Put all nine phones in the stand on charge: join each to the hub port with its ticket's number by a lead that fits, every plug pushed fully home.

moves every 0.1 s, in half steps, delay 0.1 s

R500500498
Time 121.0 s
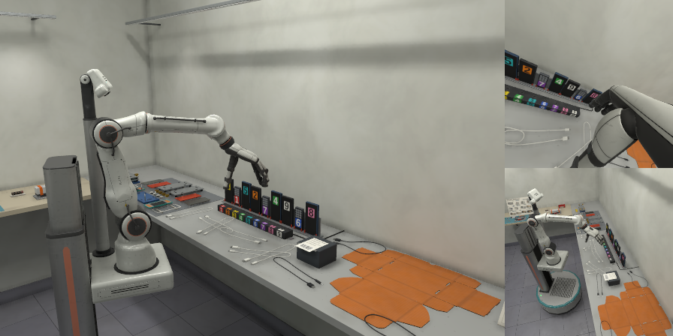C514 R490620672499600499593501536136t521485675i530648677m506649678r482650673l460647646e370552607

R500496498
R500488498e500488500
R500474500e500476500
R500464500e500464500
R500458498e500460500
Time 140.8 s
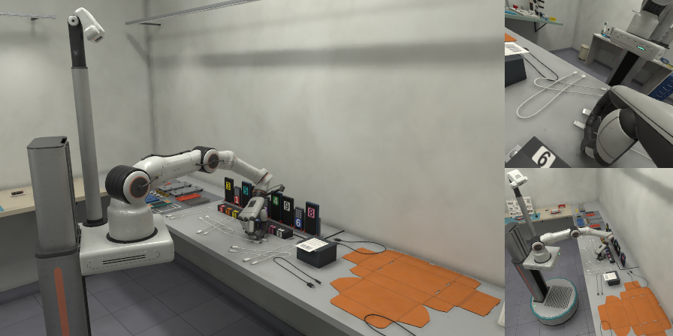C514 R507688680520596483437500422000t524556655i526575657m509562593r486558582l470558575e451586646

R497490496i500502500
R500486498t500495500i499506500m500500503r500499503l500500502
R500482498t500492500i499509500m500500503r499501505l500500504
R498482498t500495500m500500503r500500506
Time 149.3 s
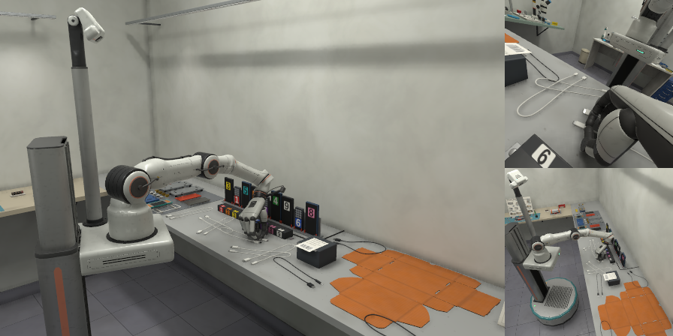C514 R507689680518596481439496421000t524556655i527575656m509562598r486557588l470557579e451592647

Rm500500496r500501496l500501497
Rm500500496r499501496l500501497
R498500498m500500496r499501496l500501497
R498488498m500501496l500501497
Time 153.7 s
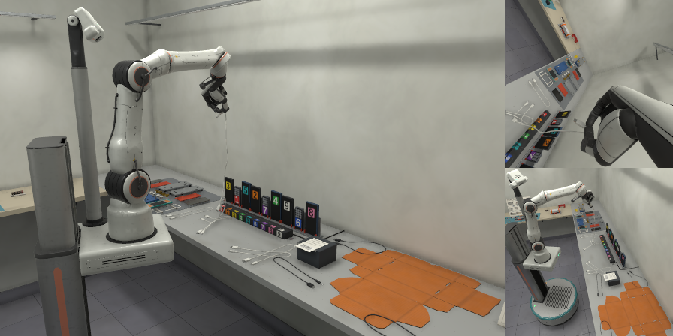C514 R465548712538587533435500576000t524557655i527575657m509564590r485561580l469559573e403504587

hold
hold
R491498507
R483498521
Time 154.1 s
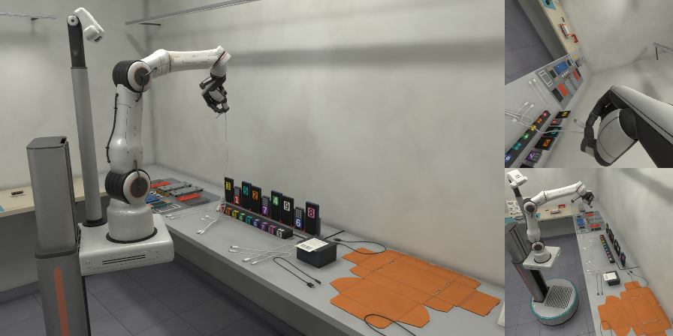C514 R465548712538587533435500576000t524557655i527575657m509564590r486560580l469559573e403504587

R476500530
R473502535
R469500537
R468500540
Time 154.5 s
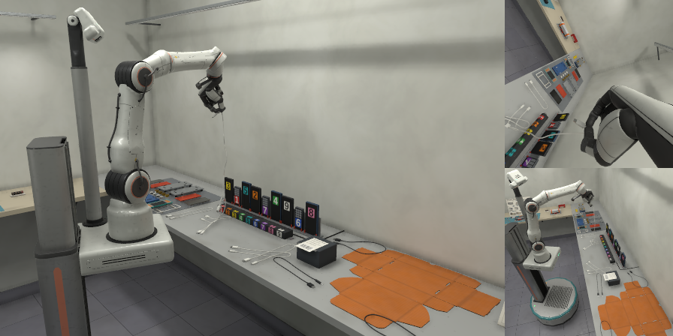C514 R460548719538587532435500576000t524557655i527575657m509564590r486560580l469559573e403504590

R468500540r500501500
R471500537i501495498
R478500528i501496498
R483500519
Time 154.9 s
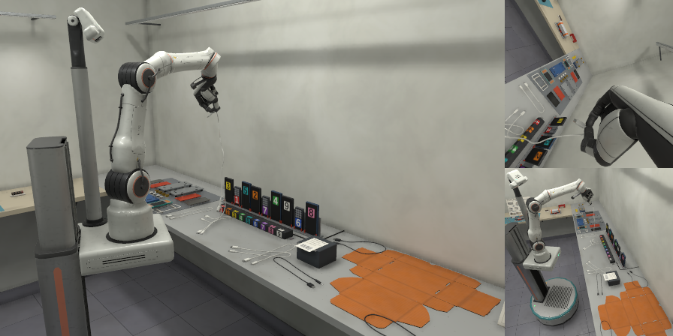C514 R453549728538587532435500576000t524557655i527575657m509564590r486561580l469559573e404505595

R489498510
R493498505
hold
hold
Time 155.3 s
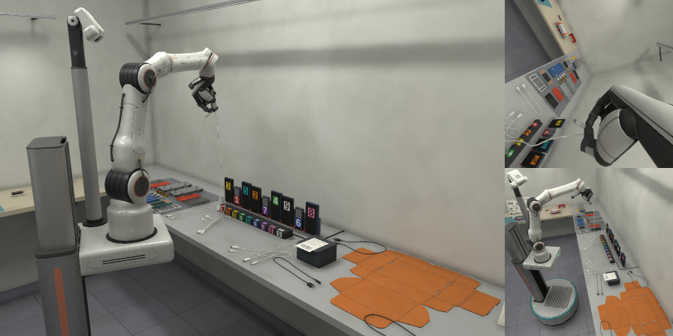C514 R451549731538587533435500576000t524557655i527575657m509564590r486561580l469559573e405505597

hold
hold
hold
R510498484
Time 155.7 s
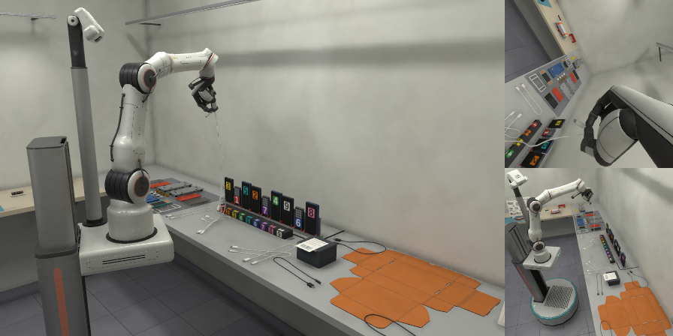C514 R451549731538587533435500576000t524557655i527575657m509564590r486561580l469559573e405505597

R518498471
R524496460
R526496457
R531500453
